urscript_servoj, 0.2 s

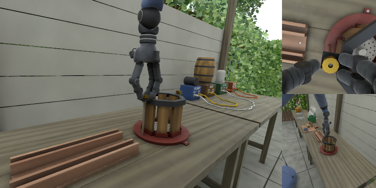R joints -15 134 -9 122 -45 22 -109, 548 -578 187, -1 -1 -100, -46 -89 1, 30, tips 0 -27 177, 15 25 178, -15 26 178. Torso joints 642. Base. Camera 409 -43 297, 27 -94 -20, -96 -29 6
servoj([-0.2630, 2.3344, -0.1506, 2.1284, -0.7907, 0.3807, -1.9027])
rq_move(205)
set_thumb([0.000, -0.027, 0.177])
set_index([0.015, 0.025, 0.178])
set_middle([-0.015, 0.026, 0.178])
set_torso([0.642])
set_base([0.000, 0.000, 0.0000])

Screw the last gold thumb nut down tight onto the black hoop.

servoj([-0.2583, 2.3617, -0.1840, 2.1347, -0.7409, 0.3866, -2.3056])
set_middle([-0.015, 0.025, 0.178])
set_base([0.000, 0.000, -0.0002])
